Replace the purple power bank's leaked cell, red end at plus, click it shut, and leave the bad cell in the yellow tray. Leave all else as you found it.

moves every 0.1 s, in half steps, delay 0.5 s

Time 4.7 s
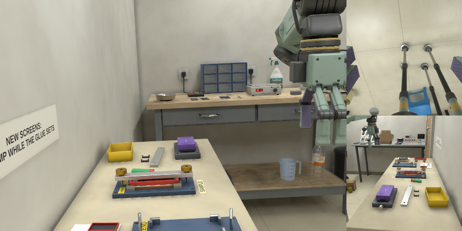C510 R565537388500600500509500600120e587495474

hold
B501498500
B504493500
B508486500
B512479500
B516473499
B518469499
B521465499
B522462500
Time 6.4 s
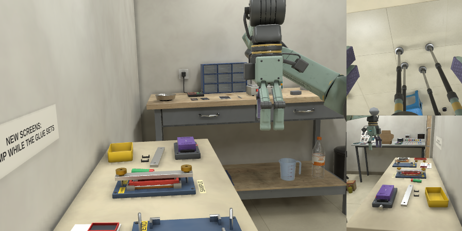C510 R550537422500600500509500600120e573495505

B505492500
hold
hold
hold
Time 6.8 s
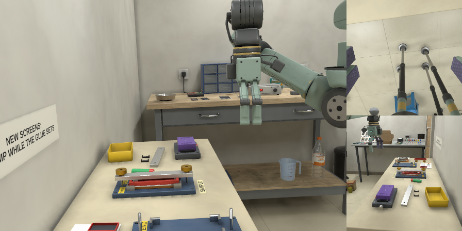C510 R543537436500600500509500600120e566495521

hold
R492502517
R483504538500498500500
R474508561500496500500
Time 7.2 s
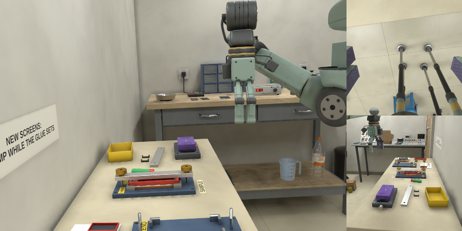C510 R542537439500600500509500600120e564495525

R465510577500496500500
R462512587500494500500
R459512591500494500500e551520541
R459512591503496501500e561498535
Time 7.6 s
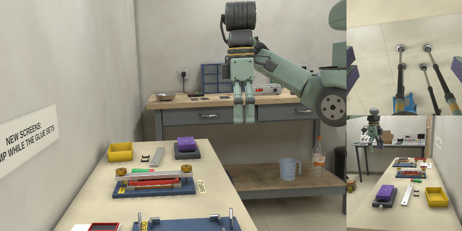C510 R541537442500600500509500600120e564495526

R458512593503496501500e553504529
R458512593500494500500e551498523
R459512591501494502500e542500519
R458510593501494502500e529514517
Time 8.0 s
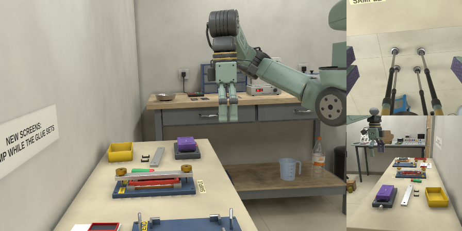C510 R532540461500600499505501600120e573505538

R459512591501494502500e528504511
R459514591503496501500e527492507
R462516587503496501500e516502507
R465528573e508518509
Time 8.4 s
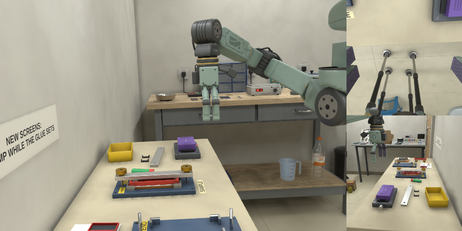C510 R523542479501600499501501600120e582505542

R470542563501498502500e504526510
R479542543e502524508
R488532526
R495518510
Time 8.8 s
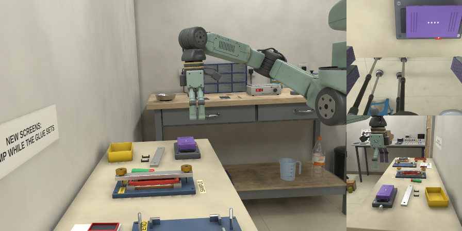C510 R514545501500600500497500600120e589507545

hold
hold
hold
hold
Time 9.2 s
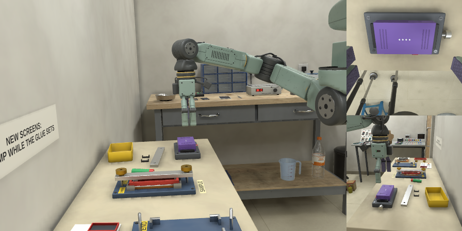C510 R509554512500600500496500600120e590512547

R500500500
R499508498
R496522498
R495534496
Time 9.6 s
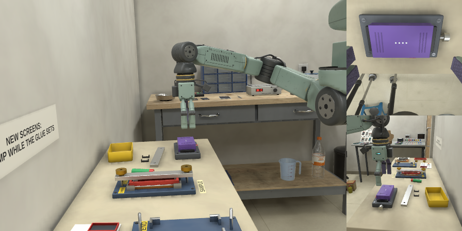C510 R509554512500600500496500600120e590512547

R494546494
R494546494
R496534498e499514503
R499526498e501506502
R500522500
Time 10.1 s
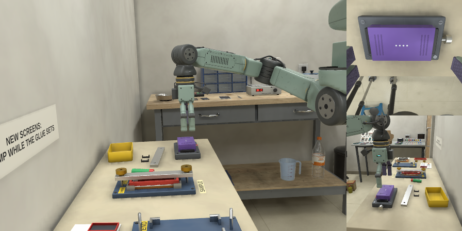C510 R508557512500600500496500600120e589514548

R500518500
hold
hold
R500500500500500500473
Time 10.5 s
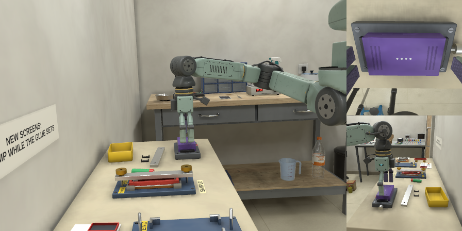C510 R507567511500600500496500600120e588518548

R500500500
hold
hold
hold
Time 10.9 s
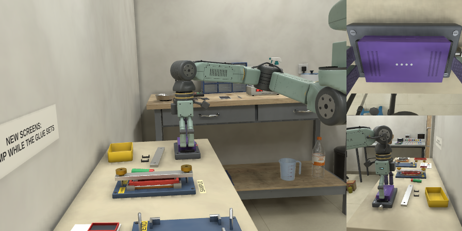C510 R507569511500600500496500600120e588520549

hold
hold
hold
hold
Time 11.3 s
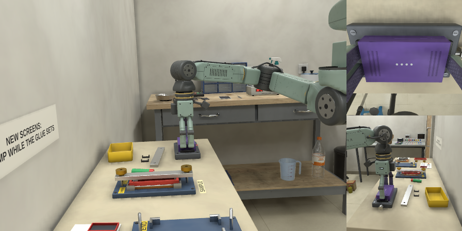C510 R507569511500600500496500600104e588520549

hold
R500492500
R500484500
R500474500
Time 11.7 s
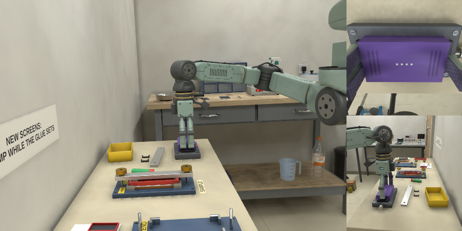C510 R507569511500600500496500600103e588520549

R502468499
R500474493
R499474479
R502482457e485482491
R503494432e476484487
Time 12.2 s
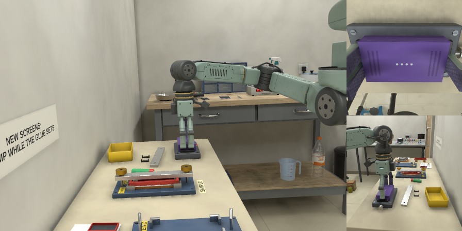C510 R507567511500600500496500600103e588518548

R503500414e464488482
R504502404e457490479
R506500403e455488476
R506502403e453488473
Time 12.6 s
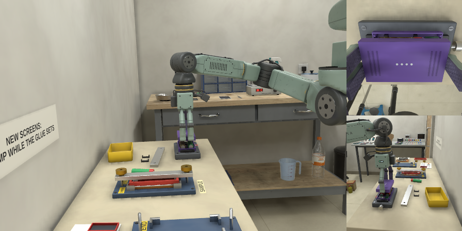C510 R507561508500600500496500600103e586515547

R504506418e456492473
R503514435e464500480
R502532457e475514490
R501552478e487522498
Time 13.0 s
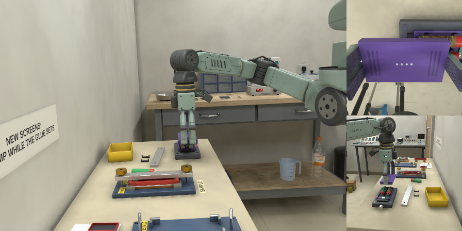C510 R508561488500600501496499600103e577512542

R500558493
R502550499
R500536500
R499522503
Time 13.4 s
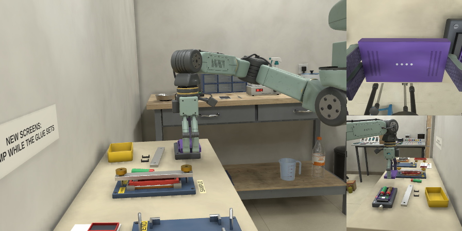C510 R509563472500600501496499600103e569512538

R501512502
hold
hold
R500500500500500500513
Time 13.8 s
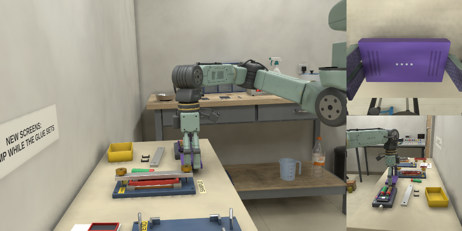C510 R509575470500600500496500600103e568517538

hold
hold
hold
hold
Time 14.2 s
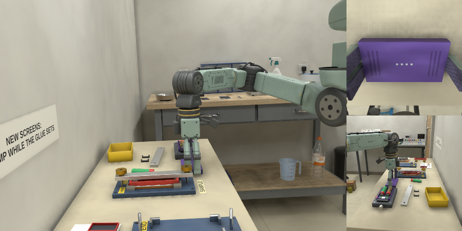C510 R509577470500600500496500600103e568518539

hold
R500490500
R500474500
R500452500e501474495
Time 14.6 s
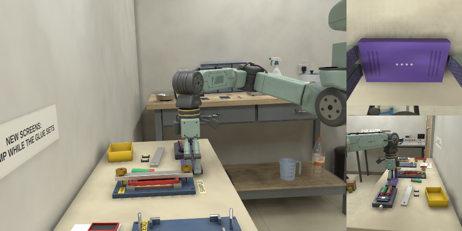C510 R509577470500600500496500600116e568518539

R498434501e506462494
R497434511500502500462
R497450525
R491470547
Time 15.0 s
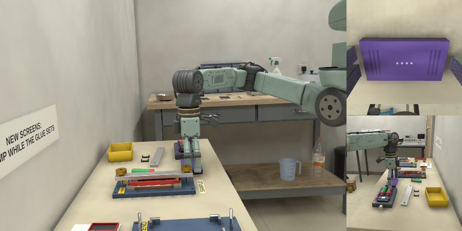C510 R509575470500600500496500600116e568518539

R489486570
R484498585e537506522
R484500592
R484500592
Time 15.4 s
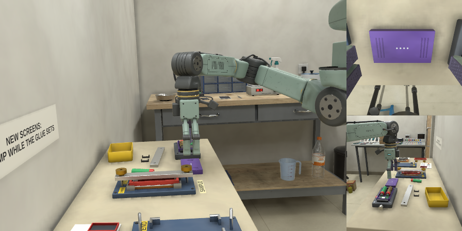C510 R509561473500600500497500600110e571511538

R484500589
R488502573e520502509
R491502555
R494500532
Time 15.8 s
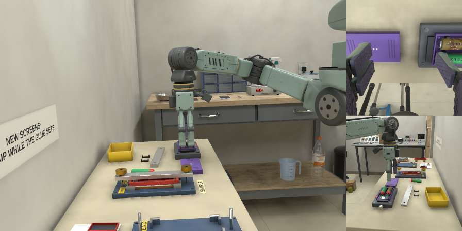C510 R506559490500600500497500600078e578512543

R497500514
hold
hold
hold
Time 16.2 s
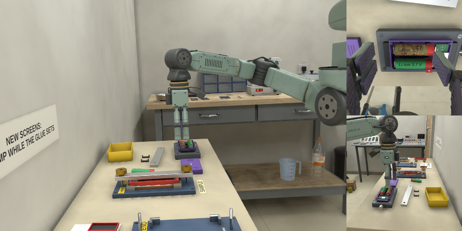C510 R503560505500600500497500600078e582514545

hold
hold
hold
R501500497
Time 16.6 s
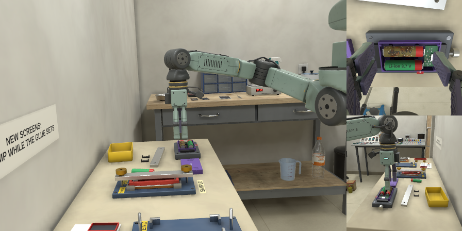C510 R502560508500600500497500600078e583514546

hold
R500500500
hold
R500508500
R500520500
R500528500
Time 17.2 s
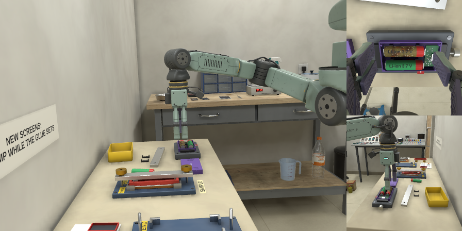C510 R502560508500600500497500600078e583514545

R501528502
R501520502
R500510500
hold
hold
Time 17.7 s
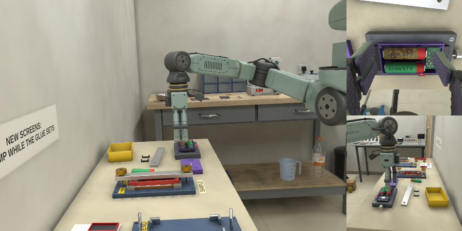C510 R502563508500600500497500600078e583517546

R500500500500498500475
hold
hold
hold
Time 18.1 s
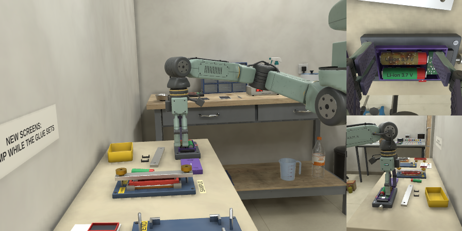C510 R503566508500600500497500600078e583518546

hold
hold
hold
hold
hold
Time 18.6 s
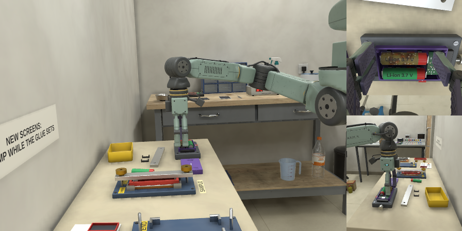C510 R503566508500600500496500600074e583518546

hold
hold
hold
R500492500
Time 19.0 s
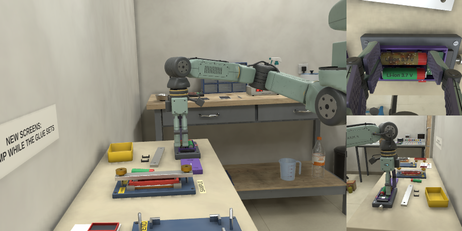C510 R503566508500600500496500600064e583518546

R500482500
R500468500
R497466499e496478493
R484470500e489480490
R467476499499500503500e478488487
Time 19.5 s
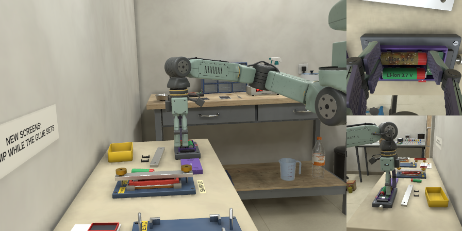C510 R502566508500600500496500600064e583518546

R440488497500498507500e461498482
R415496498500496512500e448504476
R398502499498494513500e439508469
R396502498499494514500e439506465
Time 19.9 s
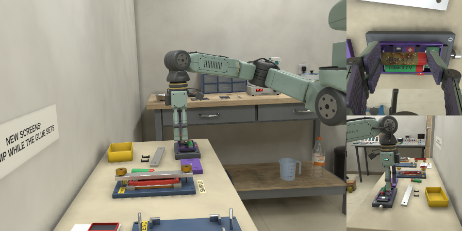C510 R501559508500600500496500600064e582514545

R391500498499494514500e435506458
R391500498499494514500e434508453
R396502498501494513500e439510450
R407506498501496513500e445508452
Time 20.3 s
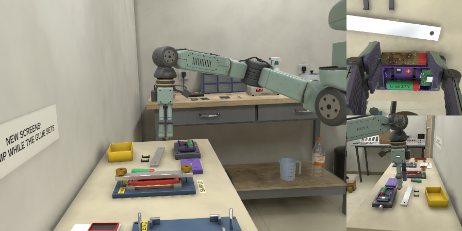C510 R487557508495600499494501600064e575514541

R433520498502498511500
R458536500501498509500
R479550501
R494554501
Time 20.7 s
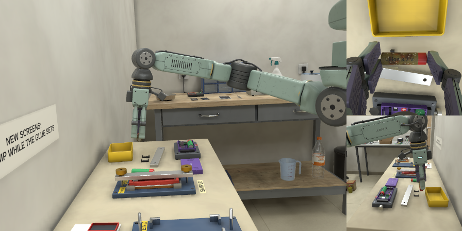C510 R461558507485599497489501599064e556516529

R500542500
R500526500
R500510500
hold
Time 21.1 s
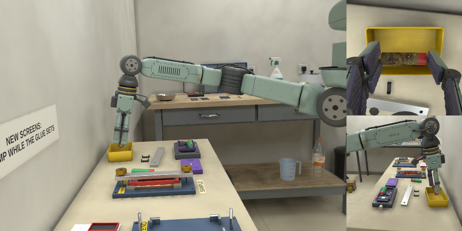C510 R451565507480598497487500599064e551521524

hold
R500500500500500500510
R500500500500500500509
hold
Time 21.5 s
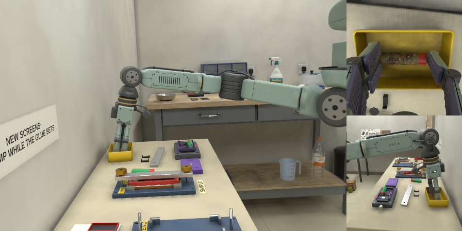C510 R451571507480598497487500599064e551524525

hold
R500498500
R500480500
R500458500e501474495
R502440496500496500500e499466491
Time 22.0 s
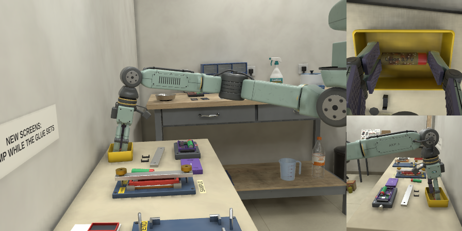C510 R451571507479598497487500599072e551524525

R507436489502490499509e494464487
R515452467504474495500
R527472444506458494500
R538492423507442493500
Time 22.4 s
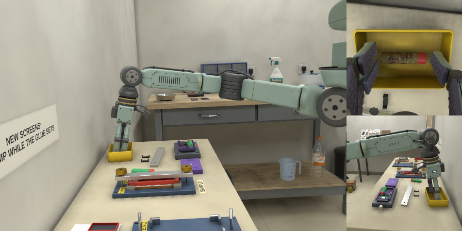C510 R451568507479598497487500599073e551522525

R545498412508430490500e496494493
R547500404509424488500e488496484
R547500404510424489500e483496480
R548502405508424490500e482496478
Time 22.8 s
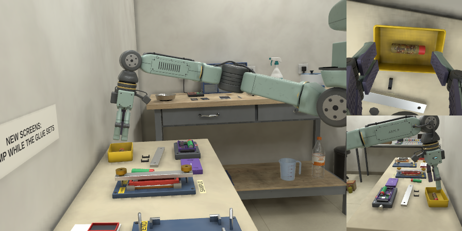C510 R453556502482598496473499596080e551516523

R546502406507426489500e478498471
R539512422506438491500e480502475
R527526441505454492500
R517536466502472496500
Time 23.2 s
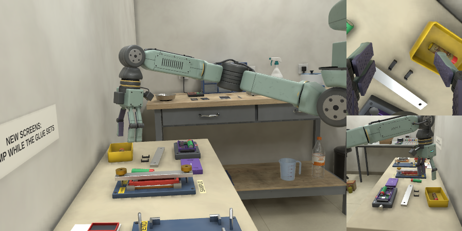C510 R462556485490599495433496574082e549516521

R508538486501488497500
R503524498
hold
R500500500
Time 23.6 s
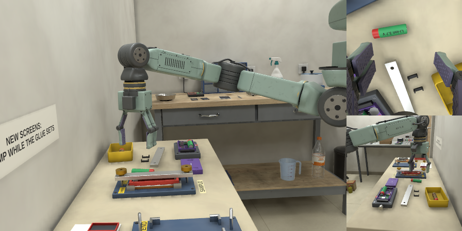C510 R472558464498600499403499525082e545516515

hold
R500502500
R501512502500502500500
R505524504
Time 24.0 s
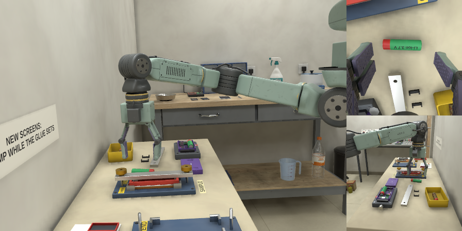C510 R474564461500600500401500516082e544519515

R507528503500502500500
R504526502e505508509
R502524499
R500520500
R500512500
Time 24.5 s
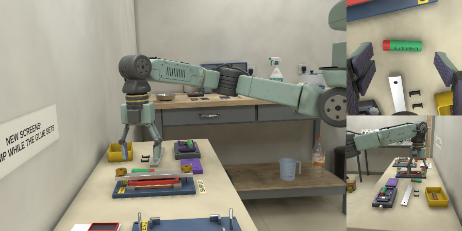C510 R474566461500600500402500517082e544520516

hold
hold
R500500500500502500472
hold
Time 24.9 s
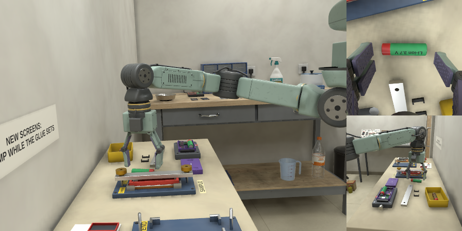C510 R475571461500600500402500518082e545523517

hold
hold
hold
hold
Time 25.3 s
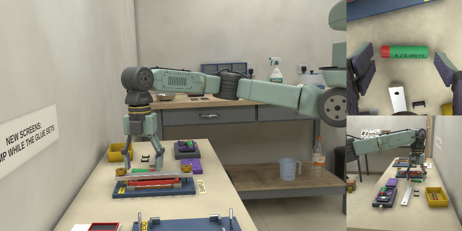C510 R475572461500600500402500518082e545523517

hold
hold
hold
hold
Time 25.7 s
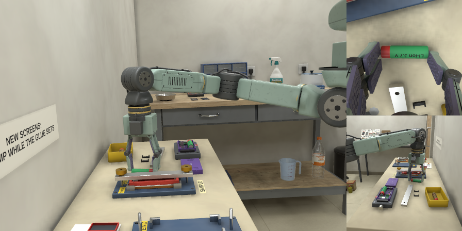C510 R475572461500600500402500519064e545523517

R500480500
R500458500
R500434500500498500500e502464492
R502420503500494500500e505456492
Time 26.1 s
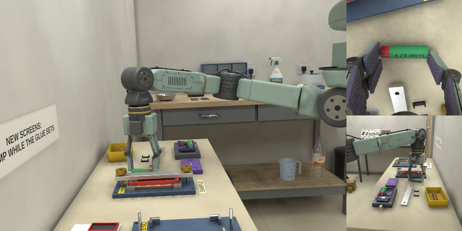C510 R475572461500600500402500519064e545523517

R508430514500484500500
R517452527500470500500
R525476545500452500500e534480533
R533492557500440500500e546478545
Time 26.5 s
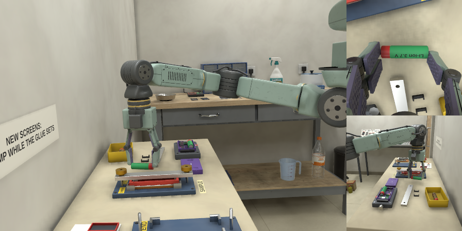C510 R475564461500600500402500518064e545519516

R539498563500432500500e550494551
R540500565500428500500e544510548
R539502568499424498500e551498546
R538500566501426497500e556488541
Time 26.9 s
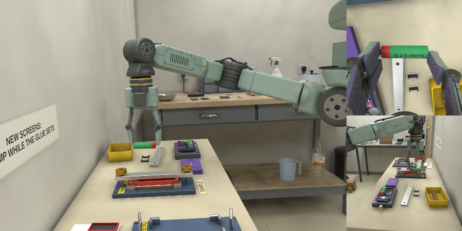C510 R478553467500600500400500495064e549513520

R541498567502426499500e553502540
R540500565500428500500e553502538
R538502566500426500500e558490533
R540500565500428500500e554498530
